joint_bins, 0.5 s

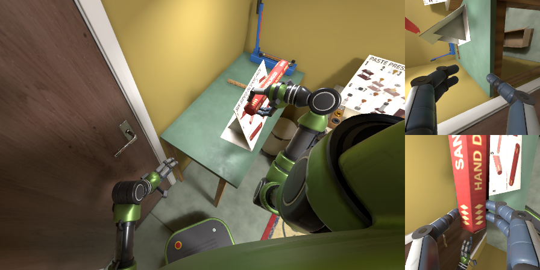R joints 48 10 136 72 -98 139, 458 -378 1161, 51 22 -83, -66 -52 -54, 41, tips 0 -30 145, 12 29 146, -12 28 146. L joints -18 -21 128 11 -81 -44, 415 4 955, 51 -77 -39, -7 42 -91, 50, tips 0 34 145, 12 -33 147, -12 -33 147. Torso joints 668. Base. Head -20 57. Camera 97 -25 1660, 51 -19 -84, -34 -94 0

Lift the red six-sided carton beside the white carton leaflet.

163 82 103 140 121 53 53 128 128 128 128 128 128 128 128 128 117 126 138 82 135 88 102 128 128 128 128 128 128 128 128 128 128 128 128 128 128 128
